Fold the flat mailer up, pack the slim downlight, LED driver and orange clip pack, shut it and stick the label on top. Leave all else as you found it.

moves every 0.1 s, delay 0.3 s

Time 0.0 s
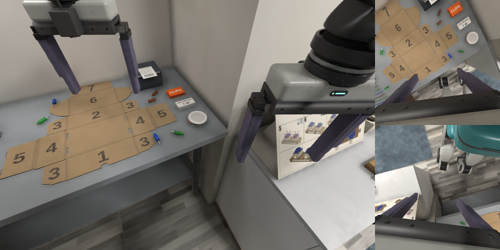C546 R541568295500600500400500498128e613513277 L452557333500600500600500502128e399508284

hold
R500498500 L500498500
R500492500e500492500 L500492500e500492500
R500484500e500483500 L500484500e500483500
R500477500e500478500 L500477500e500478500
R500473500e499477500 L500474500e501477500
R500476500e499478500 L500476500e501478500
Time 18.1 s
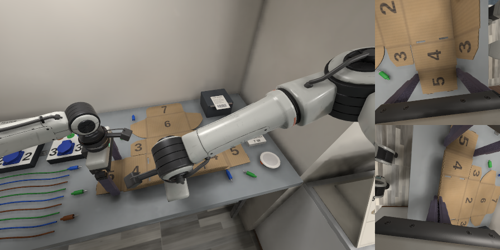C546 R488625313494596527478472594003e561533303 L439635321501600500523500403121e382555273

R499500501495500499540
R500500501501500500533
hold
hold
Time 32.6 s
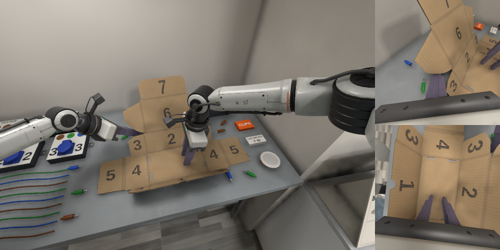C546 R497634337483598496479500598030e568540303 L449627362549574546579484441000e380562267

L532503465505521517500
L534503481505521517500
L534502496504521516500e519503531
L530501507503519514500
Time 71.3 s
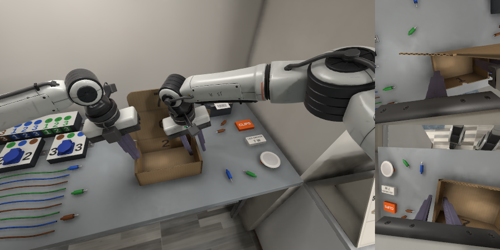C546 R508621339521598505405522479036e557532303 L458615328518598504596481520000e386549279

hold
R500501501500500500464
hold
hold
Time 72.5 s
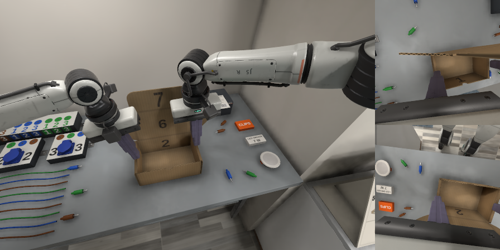C546 R506612338505600501402505479000e567527303 L458615328518598504596481520000e386549279

R500517501
R501519501 L498511500
R501520501
hold
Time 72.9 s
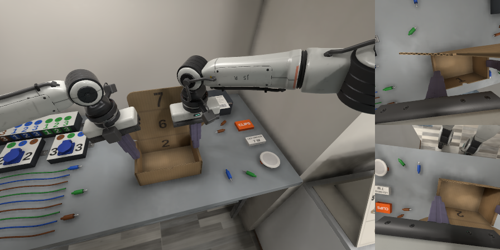C546 R506615339505600502402505479000e566530303 L458615328518598505596481520000e386549280

hold
R501499501 L498495500
R504482501499500500540 L496481499498500502540
R521476498500500501540 L485474495499500503540
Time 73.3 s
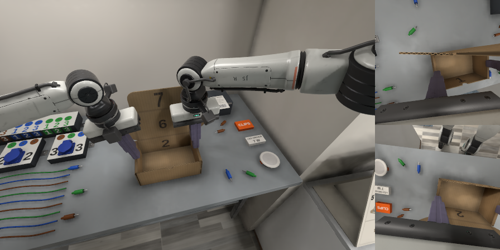C546 R506615339505600502402505479000e566530304 L458615328518598505596481520000e386549280

R542482493501501500540 L472476488500500504540
R554493493501503500540 L463484485499500505540
R554499494501507500540e547491484 L459489485498500506540
R550501494503516499540 L458490484498500506540
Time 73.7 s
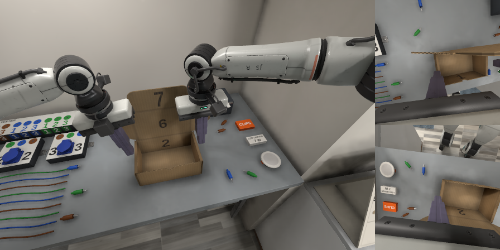C546 R513608337505600501402505479008e571526302 L454607326515599503597485521000e385546279

R546500493506523499534 L458489483499500506540
R543500494508528499500 L458489483499500506540
R542501495508530499500 L462490485498500506525e485490477
R541501496507531498500 L476494491
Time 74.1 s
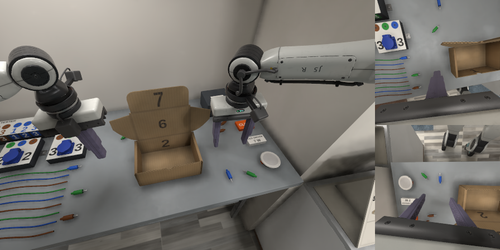C546 R535607334506600505400506496089e592522295 L436602319507600502598493521008e377542269

R541501495507531498500
R540502495508530499500
R538506496508527499500
R531519499505521499500
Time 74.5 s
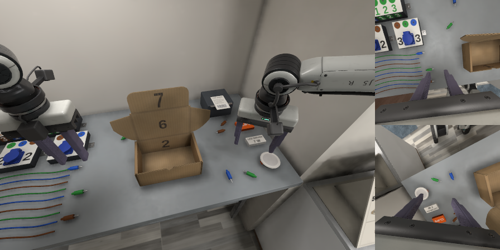C546 R554608332512598513409505541093e606521286 L423598313501600500598499521043e370539260

R523533502503513499500
R516543506502506499500
R511544507e494517508
R505528505500500500500
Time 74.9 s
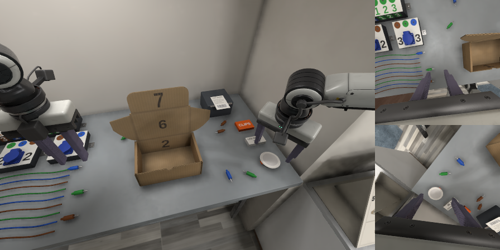C546 R568613331518597517430500571092e615523279 L423598314500600500598500521043e371539260

R501509502
hold
hold
hold
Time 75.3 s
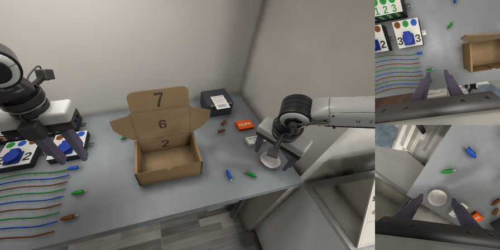C546 R573628333519597517432500573092e614530281 L423598313500600500598500521043e371539260

hold
L500500499
R501499500
L499500499
hold
L500500500
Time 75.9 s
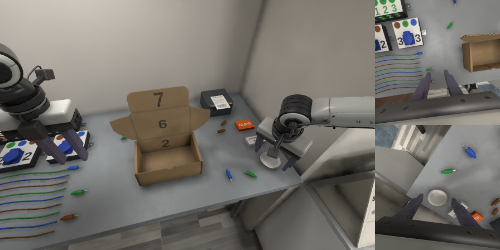C546 R572628333519597518432500573092e614530281 L423598314500600500598500521043e371539260

hold
R501504500
R502509502
R504513504
R505515505
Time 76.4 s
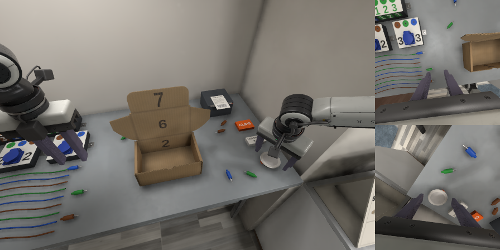C546 R573627333519597518432500573092e614530281 L423598313500600500598500521043e370539260

R503512503
hold
hold
R500500500500500500494
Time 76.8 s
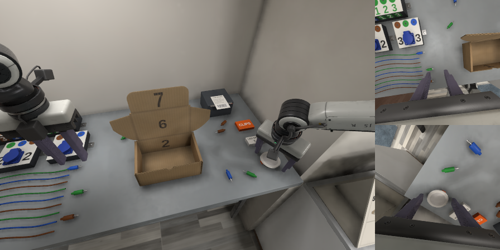C546 R574631334519597517432500573092e613532281 L423598313500600500598500521043e370539260

hold
hold
hold
R500500500500500500494
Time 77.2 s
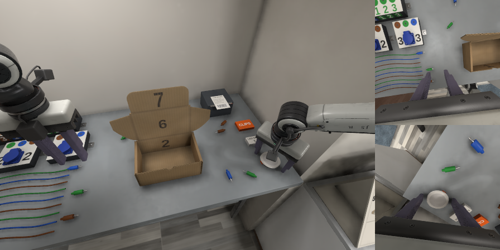C546 R574634335519597518432500573092e613533282 L423598313500600500598500521043e370539260

hold
R500500500500500500494
hold
R500500500500500500494
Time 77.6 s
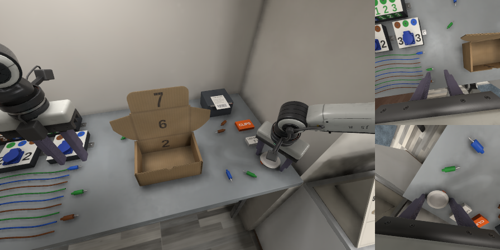C546 R574634335519597517432500573081e613533282 L423598313500600500598500521043e370539260

hold
R500500500500500500494
hold
R500500500500500500494
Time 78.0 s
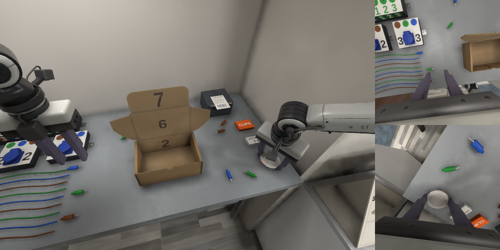C546 R574634335519597517432500573069e613533282 L423598313500600500598500521043e370539260

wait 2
R498486497
R495471495
R491458493
R489453491
R485458492499495500500e500479496
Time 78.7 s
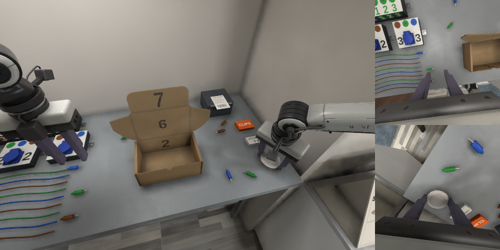C546 R574632334519597518432500573068e613532281 L423598313500600500598500521043e370539260

R480468495499489500500
R474482499500483500500
R468493501500478500500
R466498502500475500500
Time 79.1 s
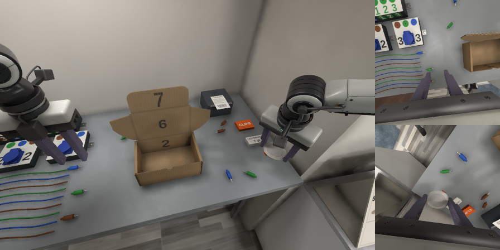C546 R569613331518597518430500571068e615524278 L423598313500600500598500521043e370539260

R465499502500474500500
R465499503500473500500
R465500503500474500500
R465499503500474501500e486497510
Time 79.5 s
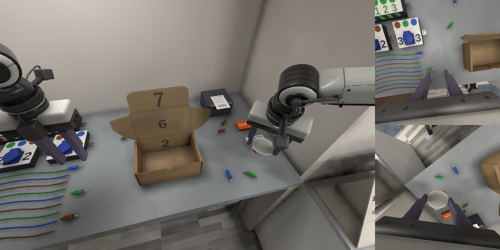C546 R556608331512597523411500546068e611521281 L423598313500600500598500521043e370539260

R465499502500474501500
R463499502500478501500
R459499503500482500500
R454499504500489500500
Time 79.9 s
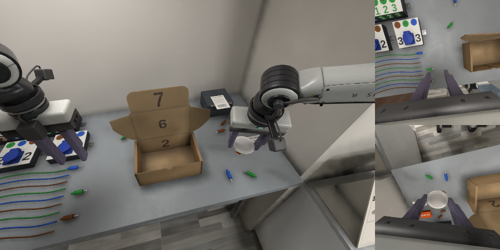C546 R541607332502597525400500507068e605520286 L423598313500600500598500521043e370539260

R450500503500495501500
R447500503
R446499504e452499516
R447500504501500500500
